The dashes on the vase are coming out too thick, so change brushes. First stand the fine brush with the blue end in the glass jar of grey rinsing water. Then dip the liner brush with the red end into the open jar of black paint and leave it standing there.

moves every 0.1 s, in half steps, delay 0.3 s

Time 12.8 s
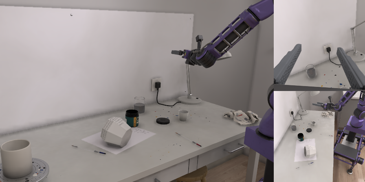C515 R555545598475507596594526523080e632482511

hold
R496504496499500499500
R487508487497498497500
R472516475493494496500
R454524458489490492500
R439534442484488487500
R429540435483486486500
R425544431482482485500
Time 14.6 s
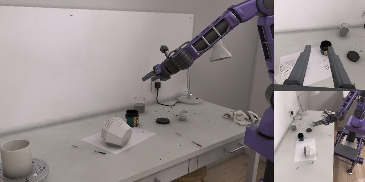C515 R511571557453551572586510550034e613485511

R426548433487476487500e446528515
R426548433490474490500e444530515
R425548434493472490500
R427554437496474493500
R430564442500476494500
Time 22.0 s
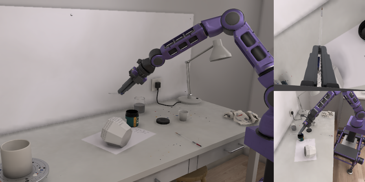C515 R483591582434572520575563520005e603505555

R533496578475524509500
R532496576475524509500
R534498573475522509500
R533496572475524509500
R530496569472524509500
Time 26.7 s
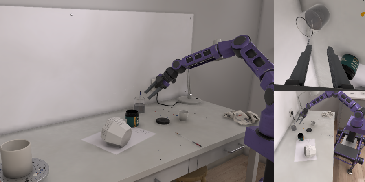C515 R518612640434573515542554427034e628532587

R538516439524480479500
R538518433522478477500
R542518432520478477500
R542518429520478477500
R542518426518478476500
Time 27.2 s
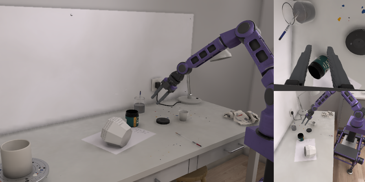C515 R528616625444579523564559451034e627515576

R542518423517476477500
R542520423514476477500
R543520422513476476500
R542520421513474476500
R542518421511474477500
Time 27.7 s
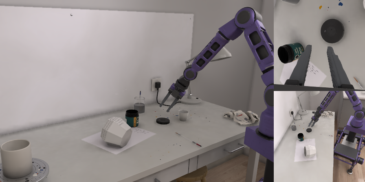C515 R540621605455585527583551477034e619501559

R540520422510474476500
R542520423510472476500
R539518423507472476500
R536518426506472477500
R536520429504470479500
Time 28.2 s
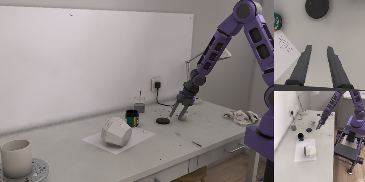C515 R553626582469591527595530507034e608493536

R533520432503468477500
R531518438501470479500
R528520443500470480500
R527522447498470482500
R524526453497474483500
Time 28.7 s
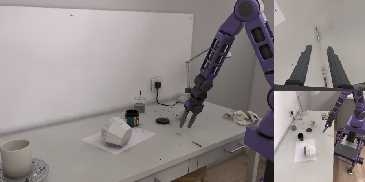C515 R562631564481595524593510534034e605491526

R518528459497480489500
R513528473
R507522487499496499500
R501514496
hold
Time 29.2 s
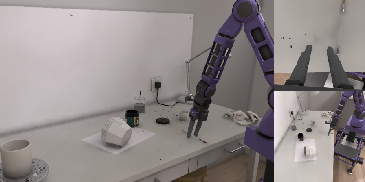C515 R568637553488597519585500553034e600492523

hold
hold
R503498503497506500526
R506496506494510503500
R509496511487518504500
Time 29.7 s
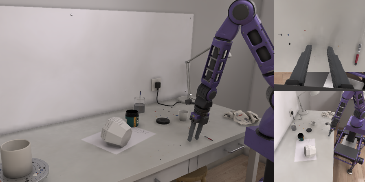C515 R568639552488597519585500553034e597493521

R511498511483524503500
R517500517482530502500
R520502517483530500500
R521502518483532497500
R524500521486532494500
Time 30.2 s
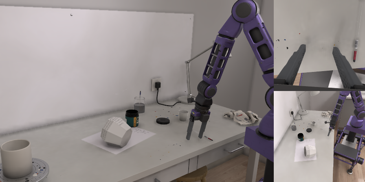C515 R571638555489599510593507536060e608493538

R526500522489534492500
R526502522491534489500
R528500522496534487500
R527498524501534487500
R527498524504534487500
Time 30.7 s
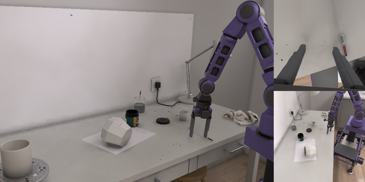C515 R577639560496600500600504506060e616495549

R526498522507534490500
R523498520510534493500
R521498515514532494500
R518500515517530497500
R516500513516530501500
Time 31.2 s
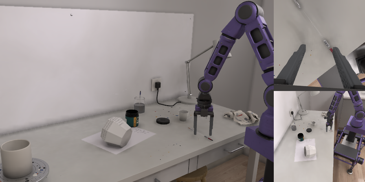C515 R584638566506600503597495477060e615495548

R511500508513524501500
R506502506507514501500
R503502503504506501500
hold
hold
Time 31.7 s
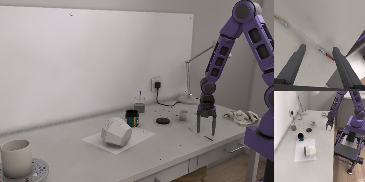C515 R588638569509599514588499453060e609494540

hold
R500502500
R499508499
R499510499500502500500
R499510499
R501510499
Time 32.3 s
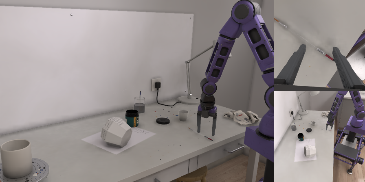C515 R588639569509598515587500451060e607494539

R501512499
R500512500
R499510499
R500510500
R500500500
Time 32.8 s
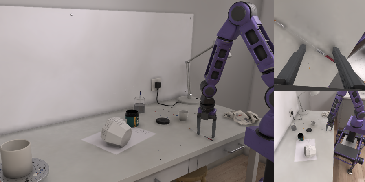C515 R588641569509598515587500450060e605496540

hold
hold
hold
hold
hold
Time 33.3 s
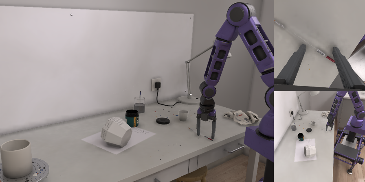C515 R588642569509598515587500450060e604496540

R500500500500500500460
R500500500500500500460
R500500500500500500460
R500500500500500500470
hold
hold
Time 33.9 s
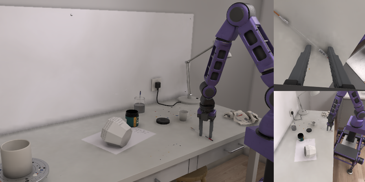C515 R588642569509598515587500450029e604496540

hold
hold
R500484500500500500497
R500468500
R501458499
R500460500500500500506
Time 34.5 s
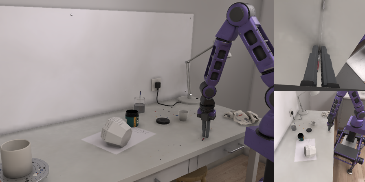C515 R588641569509598515587500451006e605495540

R500474500
R500490500
hold
hold
hold
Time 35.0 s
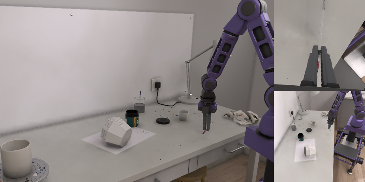C515 R588633569509598515587500451006e613491537

hold
R494492503
R486480506499504501500
R468470510493510504500
R449464514486516509500
R434460522482522513500
R424458526482524516500
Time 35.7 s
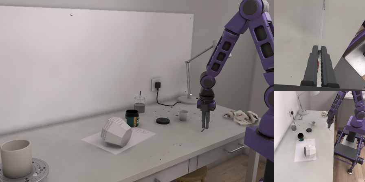C515 R585629570508599513585500448006e615490537

R415458526483526517500
R411458527483526517500
R407460529485524518500
R403460530486522517500
R403460530489522517500
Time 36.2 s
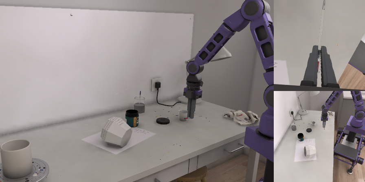C515 R566619576497600498573500431006e618491542

R400460530490522518500
R400462530490522521500
R398464529492522520500
R397464530492524520500
R397464530492524520500
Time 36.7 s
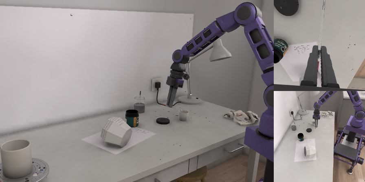C515 R539608584480597488557502418006e614496550

R398466532493522521500
R397466530494524523500
R400468530496526524500
R403472530499526524500
R405476528500526525500
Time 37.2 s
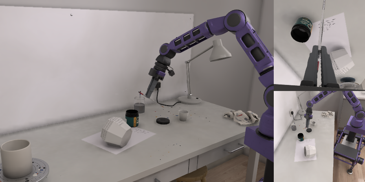C515 R512599592460591487537503407006e606504556

R410478526500526525500
R422482525500528525500
R435490520502526524500
R451496516503522523500
R463502512504518518500
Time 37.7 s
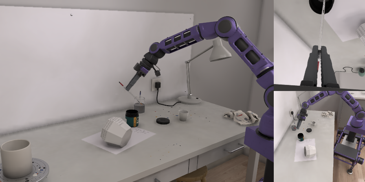C515 R486592599439579498513507401006e598511559

R480508509503512511500
R492512503501508507500
hold
R500502500
hold
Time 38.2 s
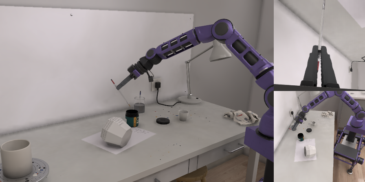C515 R476593602428568511494509401006e594514559

hold
R503508500
R507518499
R513532499
R518544498
R523552500
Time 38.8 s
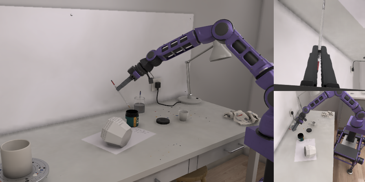C515 R476595602428568511493510401006e595514560

R521552501
R520550500
R518548501
R517538503
R513530501
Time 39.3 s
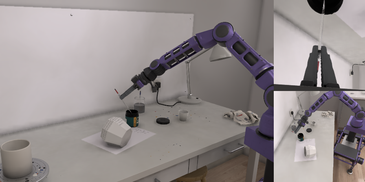C515 R481606602428568511493510401006e597517565

R508518500
R504512499499500499528
R503506500
hold
hold
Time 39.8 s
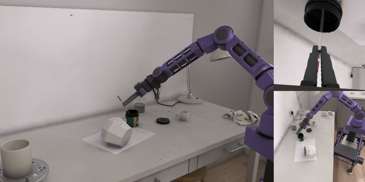C515 R485615602428568511494510401006e600522570

hold
hold
R506492500
R514484497
R527470496
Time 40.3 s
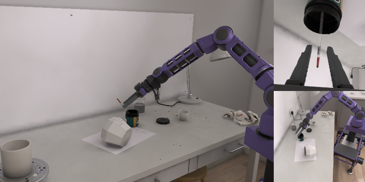C515 R485615602428568511493509401034e600522570

R538460493500500500526
R547444493
R548438491
R541438493
R534446494
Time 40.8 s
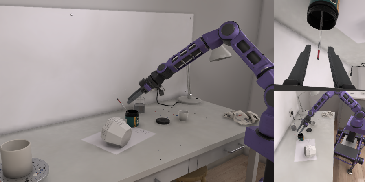C515 R493606601428568511493509401052e608514568

R521460496
R514476500
R506490500
hold
hold
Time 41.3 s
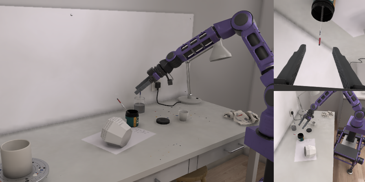C515 R501593600428568511493509401060e616504562

hold
hold
hold
hold
hold
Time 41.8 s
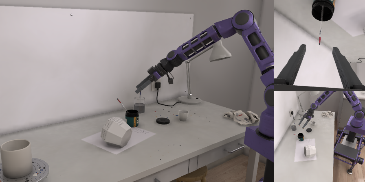C515 R501593600428568511493509401060e617504562

hold
hold
hold
hold
hold
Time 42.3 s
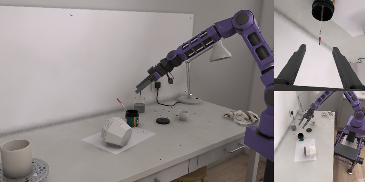C515 R501593600428568511493509401060e617504562

hold
hold
hold
hold
hold
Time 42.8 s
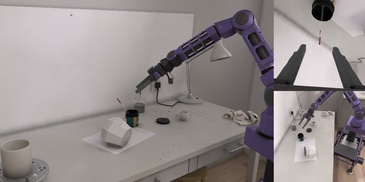C515 R501593600428568511493509401060e617504562

done
